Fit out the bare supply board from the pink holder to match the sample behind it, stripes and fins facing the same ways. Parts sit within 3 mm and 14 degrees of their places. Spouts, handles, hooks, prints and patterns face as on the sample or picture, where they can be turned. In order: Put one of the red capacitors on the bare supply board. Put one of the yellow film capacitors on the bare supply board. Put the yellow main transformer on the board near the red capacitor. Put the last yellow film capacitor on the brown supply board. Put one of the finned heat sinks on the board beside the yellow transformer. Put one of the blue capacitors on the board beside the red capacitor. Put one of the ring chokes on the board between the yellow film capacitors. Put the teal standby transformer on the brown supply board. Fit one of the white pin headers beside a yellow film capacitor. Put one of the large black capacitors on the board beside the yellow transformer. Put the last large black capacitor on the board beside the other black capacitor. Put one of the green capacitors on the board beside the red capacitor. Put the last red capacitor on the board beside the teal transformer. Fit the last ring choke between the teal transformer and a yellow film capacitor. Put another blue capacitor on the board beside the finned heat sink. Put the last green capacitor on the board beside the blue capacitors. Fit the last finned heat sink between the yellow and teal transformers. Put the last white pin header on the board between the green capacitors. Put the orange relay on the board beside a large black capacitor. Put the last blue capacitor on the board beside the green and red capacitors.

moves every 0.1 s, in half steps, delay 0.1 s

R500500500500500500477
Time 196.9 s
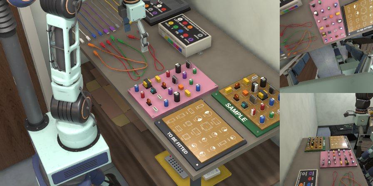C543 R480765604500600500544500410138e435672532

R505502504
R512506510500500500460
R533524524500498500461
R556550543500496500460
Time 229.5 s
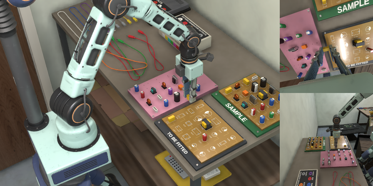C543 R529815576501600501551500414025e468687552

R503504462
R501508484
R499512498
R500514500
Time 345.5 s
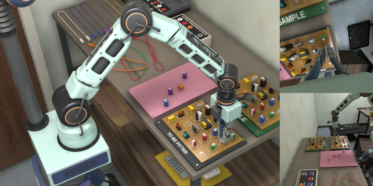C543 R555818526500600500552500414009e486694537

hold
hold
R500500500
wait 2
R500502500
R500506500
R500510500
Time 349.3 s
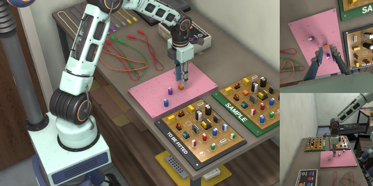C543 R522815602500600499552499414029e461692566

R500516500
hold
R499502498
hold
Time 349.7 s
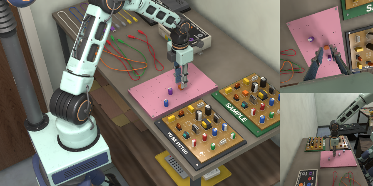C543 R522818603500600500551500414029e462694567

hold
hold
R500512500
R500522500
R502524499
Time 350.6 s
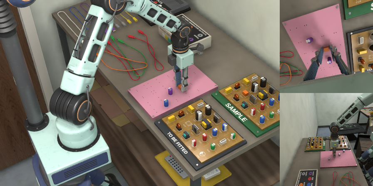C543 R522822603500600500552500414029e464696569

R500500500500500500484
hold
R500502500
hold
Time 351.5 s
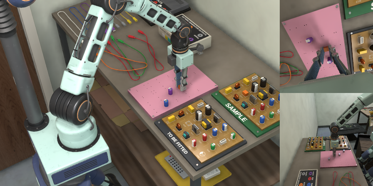C543 R522822603500600500552500414019e464696569

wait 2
R500488500
R501472497e487488496
R502454483
R503448467
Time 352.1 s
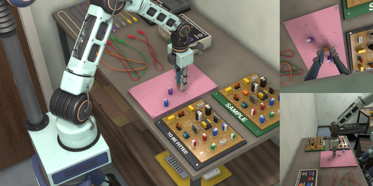C543 R522819602500600500552500414019e463694568

R507458431
R509474401
R509488378
R510496371
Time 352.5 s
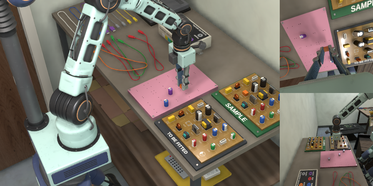C543 R523811588501600500552500414019e460687558

R511500373
R510500380
R507506404
R504514435
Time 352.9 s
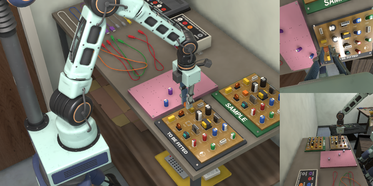C543 R525810561500600501552501414019e461682546

R505524466
R503530487
R499530498
R498524501
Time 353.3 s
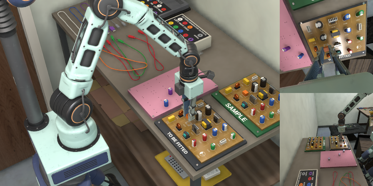C543 R526815552500600500552500414019e465682544

R501514502
R500508500
hold
R500500500
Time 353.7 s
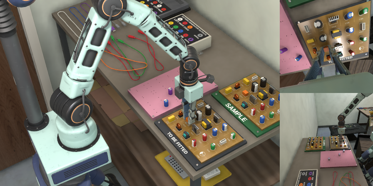C543 R526818552500600500552500414019e467684545

hold
hold
R500502500
R500506500
R500510500
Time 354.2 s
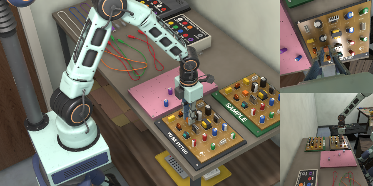C543 R526819552500600500552500414019e467684545

R500510500
R500510500
R500510500
hold
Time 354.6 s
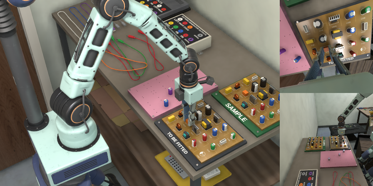C543 R526821552500600500552500414019e468685546

hold
R500502500500500500510
R500500500500500500508
hold
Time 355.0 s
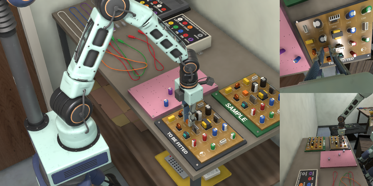C543 R526821552500600500552500414023e469685546

hold
hold
hold
R500488500
R500474500e480492501
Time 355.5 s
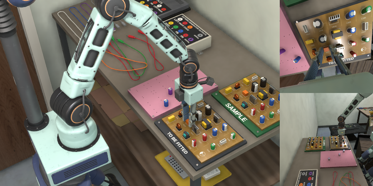C543 R526821552500600500552500414027e469685546

R497464504e474486498
R492460511
R477470530
R457484556
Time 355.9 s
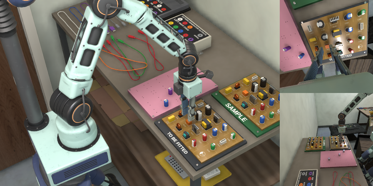C543 R525813554501600500551500414027e463682545

R438494584
R430498595
R434500586
R449500567
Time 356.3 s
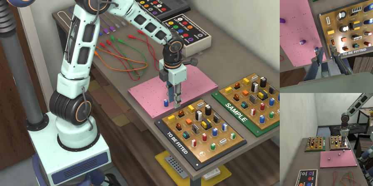C543 R511812572501600500552500414027e455680548

R470506538
R487510518
R497512504
R500512500
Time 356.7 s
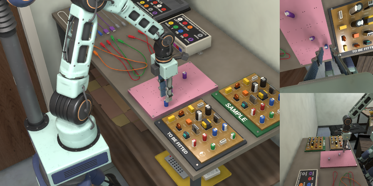C543 R506813579500600500552500414027e452680551

R500510500
R500506500
hold
hold
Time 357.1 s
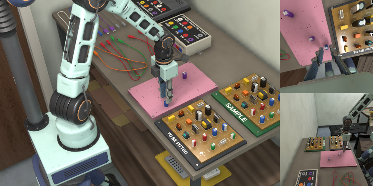C543 R506815579500600500551500414027e453681552

hold
R500514500
R500530500
R500530500
R500520500
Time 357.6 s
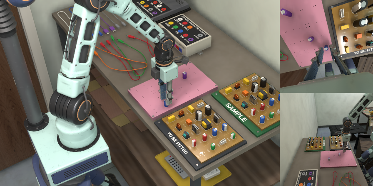C543 R506818579500600500552500414027e454682553

hold
R500502500
hold
R500500500500500500484
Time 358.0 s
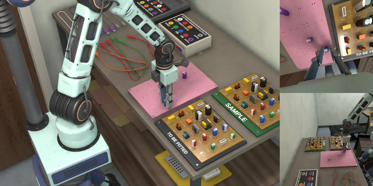C543 R506821579500600500551500414027e456683555

R500502500
hold
hold
hold
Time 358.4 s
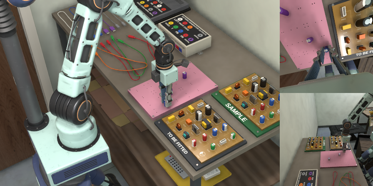C543 R506821579500600500551500414017e456683555

R500500500500500500493
R500500500500500500504
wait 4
R500486500
R503470496
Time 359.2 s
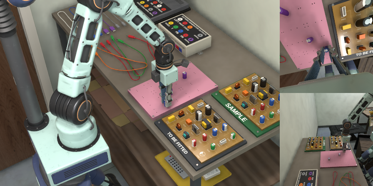C543 R506821579500600500551500414017e456683555

R507456483
R517450464
R532458432
R547472399
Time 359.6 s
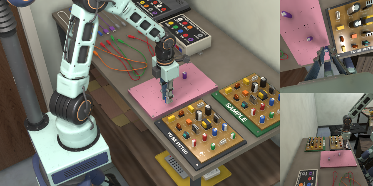C543 R507813575500600500552500414017e452679549

R556488378e518496466
R560496372
R560500368497498499500
R561502369
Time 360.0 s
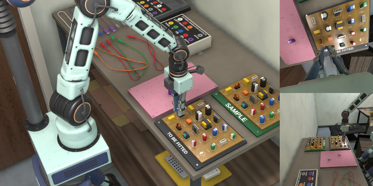C543 R518809551500600501552501414017e456678540

R559502370
R555502379
R542506406
R530514435
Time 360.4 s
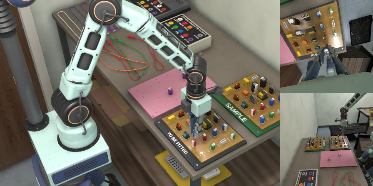C543 R531809523500600500552500415017e466681534

R517524468
R506530490
R502528499
R498524501
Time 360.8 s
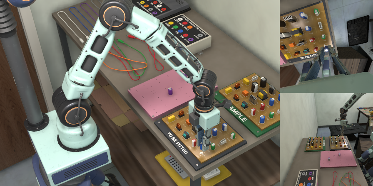C543 R535814514500600500552500415017e473684532

R498514501
R500506500
R500502500
hold
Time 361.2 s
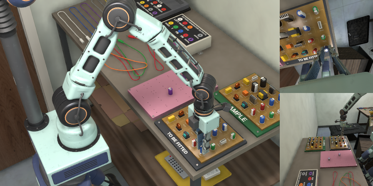C543 R535817514500600500552499415017e475685532

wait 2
R500504500
R501506502
R501508502
R500510500
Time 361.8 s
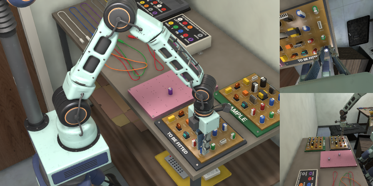C543 R535818514500600500552499415017e476685532

R500510500
R500508500
R500506500
hold
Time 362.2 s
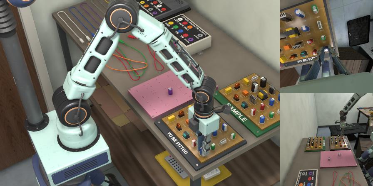C543 R535820514500600500552499415017e477686532

hold
R500500500500500500510
R500500500500500500508
hold
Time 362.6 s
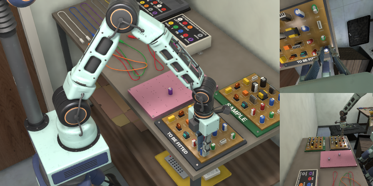C543 R535820514500600500552500415024e477686532

hold
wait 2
R500488500
R500476500
R500460500
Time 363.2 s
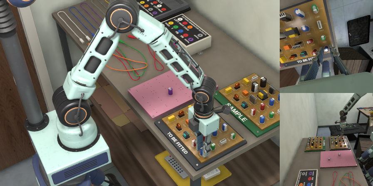C543 R535819514500600500552500415025e477686532

R498446496500500500540
R496432484500500500540e459476494
R492424471500500500540
R489424456500498500540
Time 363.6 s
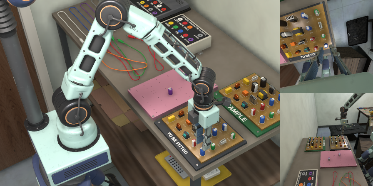C543 R534808513501600500552499415031e469681531

R486424442
R482430435
R481440433
R483456437
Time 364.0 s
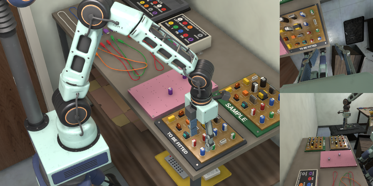C543 R531792502501600500553500415071e459676525

R484472443
R488488459
R492496472
R495500487
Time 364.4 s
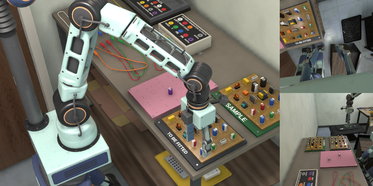C543 R528785490501600500553500415071e456675521

hold
hold
hold
hold
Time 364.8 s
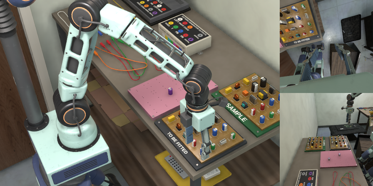C543 R527785488501600500553500415071e456675520

hold
hold
hold
hold
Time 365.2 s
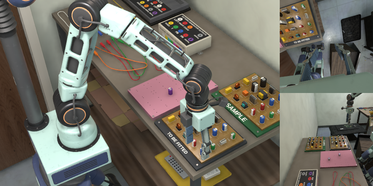C543 R527785488501600500553500415071e456675520

hold
hold
hold
hold
